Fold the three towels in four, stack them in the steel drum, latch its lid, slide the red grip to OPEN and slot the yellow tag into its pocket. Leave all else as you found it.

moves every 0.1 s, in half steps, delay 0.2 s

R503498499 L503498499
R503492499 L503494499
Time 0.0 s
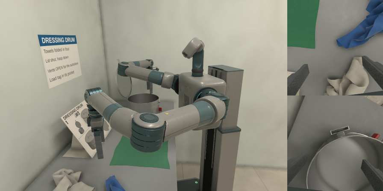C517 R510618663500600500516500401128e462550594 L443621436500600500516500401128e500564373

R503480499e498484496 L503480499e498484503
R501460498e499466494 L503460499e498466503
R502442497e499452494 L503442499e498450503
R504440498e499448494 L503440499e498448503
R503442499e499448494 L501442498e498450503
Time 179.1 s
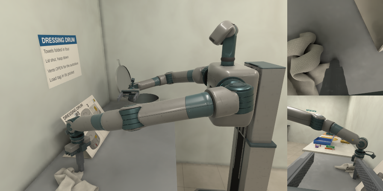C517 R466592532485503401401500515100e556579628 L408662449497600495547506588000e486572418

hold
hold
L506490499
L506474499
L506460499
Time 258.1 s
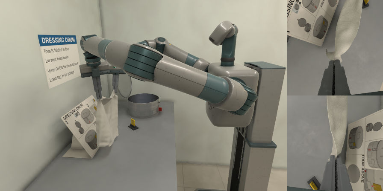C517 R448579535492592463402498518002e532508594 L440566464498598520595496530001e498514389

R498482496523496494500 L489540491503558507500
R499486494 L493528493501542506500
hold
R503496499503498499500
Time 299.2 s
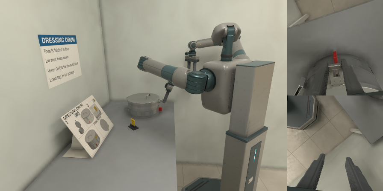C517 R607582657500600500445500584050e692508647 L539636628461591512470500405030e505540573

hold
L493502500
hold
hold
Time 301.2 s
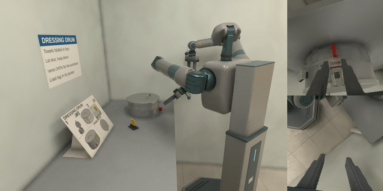C517 R607582657500600500445500584050e691508647 L542638627427564524469500405029e528543587

L457522510
L448524513
L453518512
L468510505
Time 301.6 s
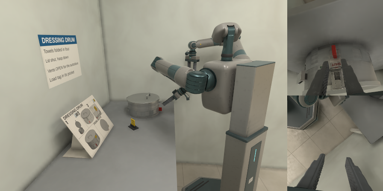C517 R608582657500600500445500584050e692508647 L538640628427564524469500405029e526544586

hold
hold
hold
hold
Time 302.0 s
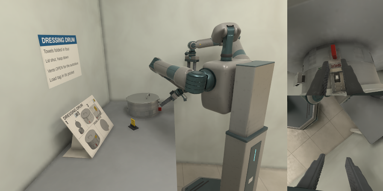C517 R607582657500600500445500584050e691508647 L534642629427564524469500405029e524545585

hold
L495498497500500500513
hold
hold
hold
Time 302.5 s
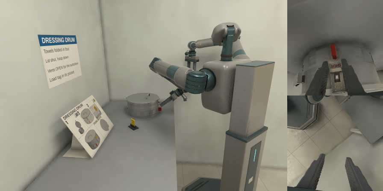C517 R607582657500600500445500584050e691508647 L534642629427564524469500405042e523545585

L502502497498500492500
L507508497493498478500
L504520498489500466500
L497532501488500461500
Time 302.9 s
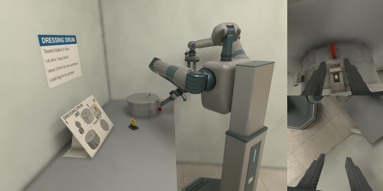C517 R607582657500600500445500584050e692508647 L534642629428566524469500405042e521545584

L489546502487500458500
L483554508489498459500
L488548518492492466500
L496532531496486478500
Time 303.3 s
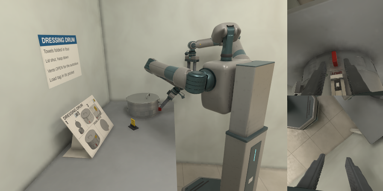C517 R607582657500600500445500584050e692508647 L534648630445581518469500405042e510547578

L505514542498478489500
L510502550499476497500
L508498553500474500500
L505498557500472500500
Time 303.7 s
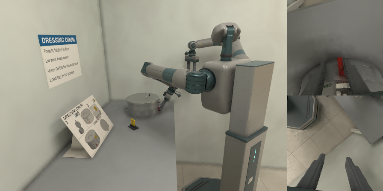C517 R607582657500600500445500584050e692508647 L533653634454588511476500403042e509551577

L502498544501476498500
L501498527
hold
hold
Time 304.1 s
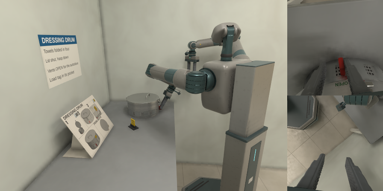C517 R607582657500600500445500584050e692508647 L534654644454589503493499400042e518556583

hold
hold
L518472488502506511500
L536446476503512521460
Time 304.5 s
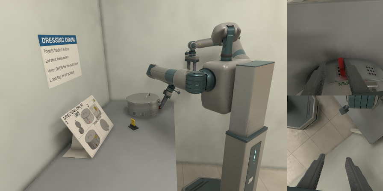C517 R607582657500600500445500584050e692508647 L534653645454589502494500400043e518556583

L546432463505516532460
L541436457506518535468
L524454453506518535500
L506474448506520531500
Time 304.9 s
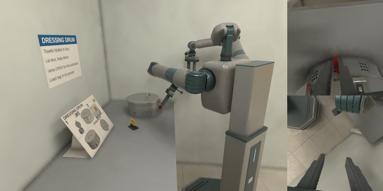C517 R607582657500600500445500584050e692508647 L539646641444582507488500401000e524548586

L493486445506520528500
L488490446506520523500
L481492456504516519500
L475496469502512516500
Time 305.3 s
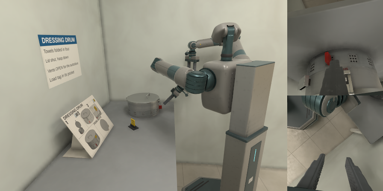C517 R607582657500600500445500584050e691508647 L541642634433572516478501403000e526545586

L471500486501508510500
L473502497
L476502503
L479502503
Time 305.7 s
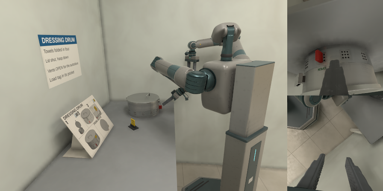C517 R607582657500600500445500584050e692508647 L537641629427564524469500405000e526543586

L482500502
hold
hold
hold
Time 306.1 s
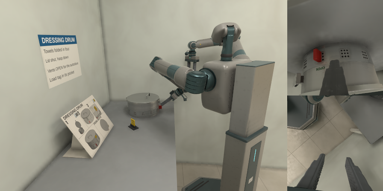C517 R607582657500600500445500584050e692508647 L534642629427564524469500405000e525543585

hold
L517480485499496497540
L534460470499492490540e501470496
L531426453497486479540e475438476
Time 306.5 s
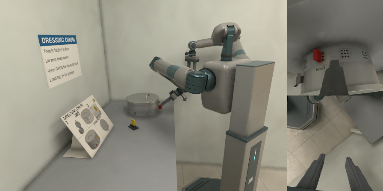C517 R607582657500600500445500584050e691508647 L534641629427565523469500405006e524543585

L509402443494480469530
L478390432493474464500
L456396422492470461500
L435416411495466461500
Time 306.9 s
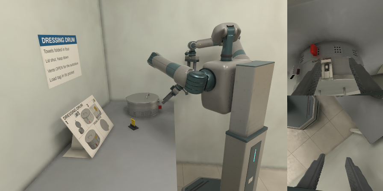C517 R608582657500600500445500584050e691508647 L537627621436575515479501402066e516531579

L420438403497462464500
L409462398499462468500
L403476397502462472500
L401486396503462473500e389506356
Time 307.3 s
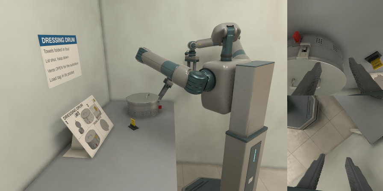C517 R607582657500600500445500584050e692508647 L525616606451587502499502400066e495523559

L399488396503462473500e399508346
L396492399503462473500e409516341
L397500402504464472500e416530331
L396510407507466468500e426544323
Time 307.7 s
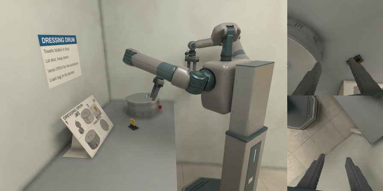C517 R607582657500600500445500584050e692508647 L508614590466594495521503402066e476524533

L396518414512466465500e438558319
L394528422516466462500e452564316
L395538427518468459500
L396544433521470458500
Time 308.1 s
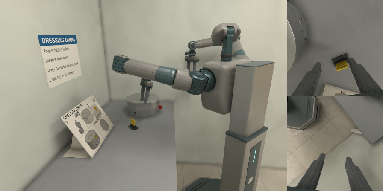C517 R607582657500600500445500584050e692508647 L490616575487599496541501409066e465532502

L401544439521472461500
L430530458516480472500
L463516476
hold
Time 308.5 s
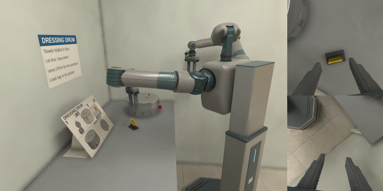C517 R607582657500600500445500584050e692508647 L474624565510599507555500417066e463544476

hold
hold
hold
L501498498
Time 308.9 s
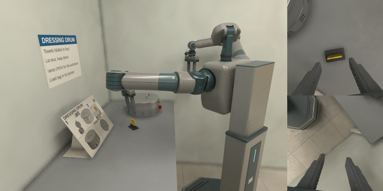C517 R607582657500600500445500584050e692508647 L472624564512599508556500417066e463545474

hold
L503498502
hold
hold
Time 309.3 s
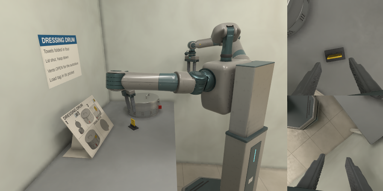C517 R607582657500600500445500584050e692508647 L472624564511599508556500417066e463545474

hold
hold
L505536503500498500500
L507574507500496500500e495520526
L509602508500494500500e494526530
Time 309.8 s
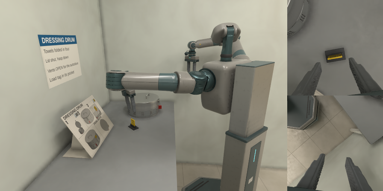C517 R607582657500600500445500584050e692508647 L472625564511599508556500417066e463545475

L509604508500494500500
L507590504
L506570502
L506542499
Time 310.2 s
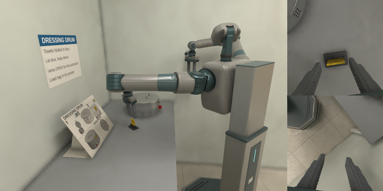C517 R607582657500600500445500584050e692508647 L473643566511599508559499419066e462550479

L504520498
hold
hold
hold
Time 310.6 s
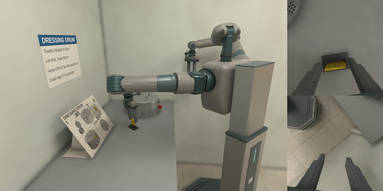C517 R607582657500600500445500584050e692508647 L474648566511599508559500419066e462552481

L501498498500500500495
hold
L501498498500500500495
hold
L503496499500500500495
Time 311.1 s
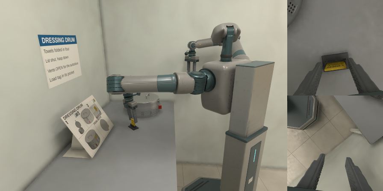C517 R607582657500600500445500584050e692508647 L474648566511599508559500419061e461553480

hold
L503496499502500501495
hold
L501498498
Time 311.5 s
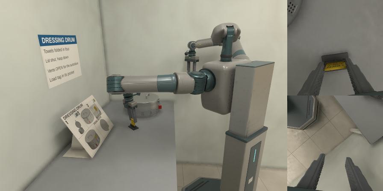C517 R607582657500600500445500584050e692508647 L474648566511599508559500419049e462552480

L501498498500500500500
L501498498500500500495
hold
hold
L503474499
